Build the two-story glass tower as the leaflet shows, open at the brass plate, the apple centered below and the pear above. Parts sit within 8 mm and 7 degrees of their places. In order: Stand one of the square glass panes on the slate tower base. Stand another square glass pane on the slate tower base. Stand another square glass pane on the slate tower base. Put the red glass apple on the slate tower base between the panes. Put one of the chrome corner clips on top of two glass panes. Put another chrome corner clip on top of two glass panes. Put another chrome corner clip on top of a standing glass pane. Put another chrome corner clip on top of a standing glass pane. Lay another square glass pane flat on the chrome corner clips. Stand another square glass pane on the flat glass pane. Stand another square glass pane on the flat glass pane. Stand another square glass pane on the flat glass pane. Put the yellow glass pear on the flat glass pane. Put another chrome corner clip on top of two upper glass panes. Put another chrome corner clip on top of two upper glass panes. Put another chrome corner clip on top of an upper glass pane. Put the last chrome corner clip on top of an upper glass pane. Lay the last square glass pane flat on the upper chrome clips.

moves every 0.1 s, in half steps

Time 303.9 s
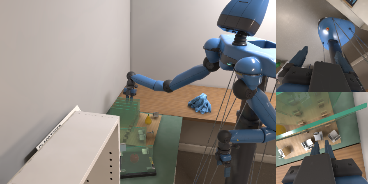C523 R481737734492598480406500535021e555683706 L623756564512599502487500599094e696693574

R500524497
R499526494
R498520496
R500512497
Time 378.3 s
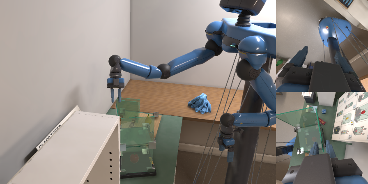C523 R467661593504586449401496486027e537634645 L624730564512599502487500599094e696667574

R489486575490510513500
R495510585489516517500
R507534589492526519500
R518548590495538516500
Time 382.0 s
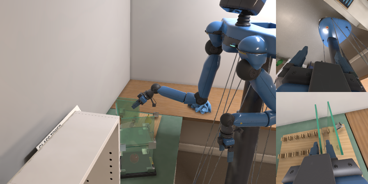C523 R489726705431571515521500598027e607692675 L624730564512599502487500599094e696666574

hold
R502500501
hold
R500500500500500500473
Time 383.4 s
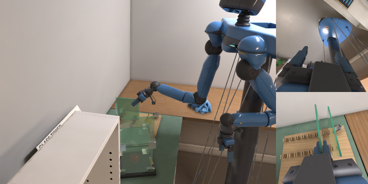C523 R489720705432572515521500598009e606692675 L623730564512599502487500599094e696667574

R500424480500498500500
R500428454498496496500
R503438428498494496500
R509444411499494494500
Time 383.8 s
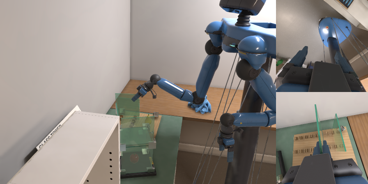C523 R490706693435575512518500598009e602691675 L624730564512599502487500599094e696667574

R515442403499494494500
R519442401500496497500
R524446402501498498500
R527446401503498502500
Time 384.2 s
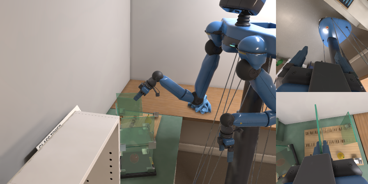C523 R494695672438577512517498599009e599691671 L624730564512599502487500599094e696667574

R527448401502496507500
R523450399501496511500
R522452398502494514500
R519452395502492514500
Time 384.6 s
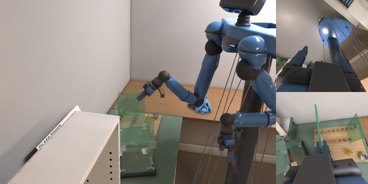C523 R499684649432572511514497599009e599690665 L624730564512599502487500599094e696667574

R515452393499488514500
R511454392497484513500
R510454393499480512500
R510454393499478507500
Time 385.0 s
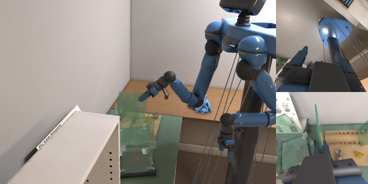C523 R501674625425567502501498600009e596689658 L624730564512599502487500599094e696667574

R510454396496476505500
R509460413498478503500
R508474435499484502500
R505498458499490502500
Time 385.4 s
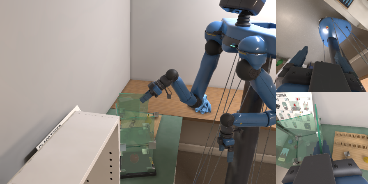C523 R503668608426566490487500599009e591685650 L624730563512599502487500599094e696667574

R503518480498494503500
R504516495
hold
hold
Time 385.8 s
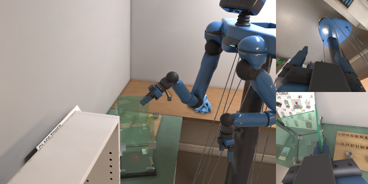C523 R503671606426566489485500599009e593686651 L624730564512599502487500599094e696667574

R500496500
hold
hold
R500498500500500503500
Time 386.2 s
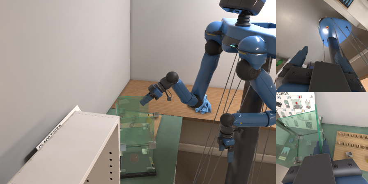C523 R503671606426566489485500599009e592686650 L624730564512599502487500599094e696667574

R499500502
R499504502500500503500
R500506500
R500508500
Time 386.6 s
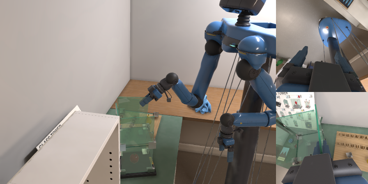C523 R503673606425565489485500599009e593687651 L624730564512599502487500599094e696667574

R500508500
R502508501
R503506500
R507506501
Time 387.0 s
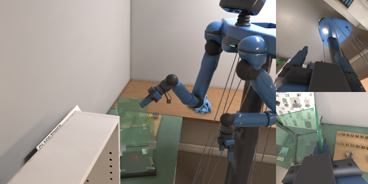C523 R503675606425565489485499599009e594687652 L624730564512599502487500599094e696667574

R506506499
R500506500500500500500
R498506499
R496506499500500497500
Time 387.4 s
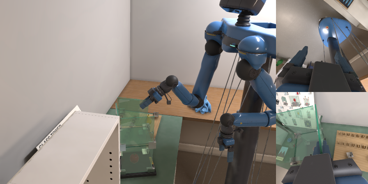C523 R503677606425566489485499599009e595687653 L624730564512599502487500599094e696667574

R493506499501500493500
R493510499500500490500
R491514498501500488500
hold
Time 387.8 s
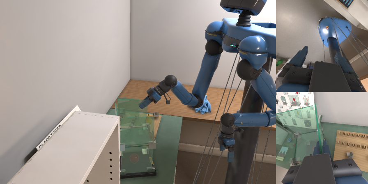C523 R501677606426567489485500599009e593687652 L624730564512599502487500599094e696666574

hold
R496502499
R496490499
R499480502501502496500
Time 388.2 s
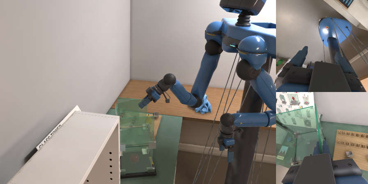C523 R501675606429570490485500599009e591686650 L624730564512599502487500599094e696667574

R506478502499502502500
R508482503
hold
hold
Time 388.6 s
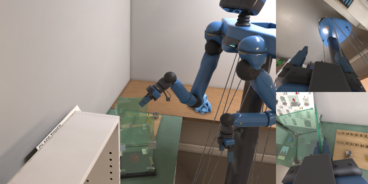C523 R502673606428569490486500599009e591685650 L624730564512599502487500599094e696667574

R500496500
hold
hold
R500496497
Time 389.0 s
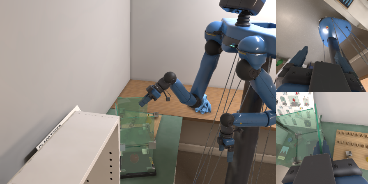C523 R501673606428569490486500599009e591685650 L623730564512599502487500599094e696667574

hold
hold
R502496501
hold
hold
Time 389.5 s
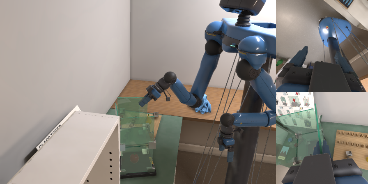C523 R502673606428569490486500599009e590685650 L624730564512599502487500599094e696667574

R502496501499500504500
R506492502498498509500
R509490502498498509500
R506498502
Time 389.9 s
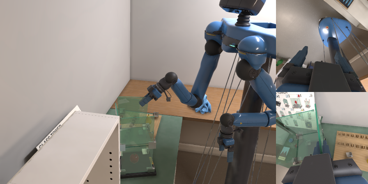C523 R502672606426566489485500599009e592686651 L623730564512599502487500599094e696667574

R502506501
R500510500
R500508500
R503508500
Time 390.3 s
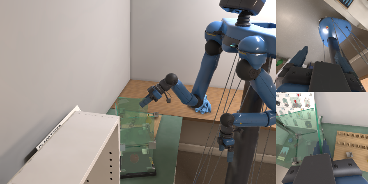C523 R502674606426566489485500599009e594687652 L623730564512599502487500599094e696667574

R504506501
R506504502
R503504500500500500500
R498506499501500498500
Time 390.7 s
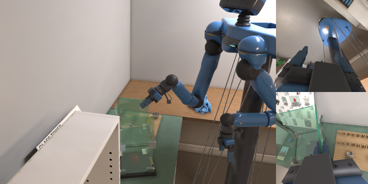C523 R503676607426566489485500599009e595687652 L624730564512599502487500599094e696667574

R496506499500500497500
R493506499500500497500
R493504499501500496500
R494504498501500496500
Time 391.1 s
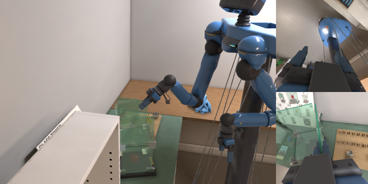C523 R501678606429570489485500599009e592686651 L624730564512599502487500599094e696666574

R496504499500500497500
hold
hold
hold
R500502500500500500518
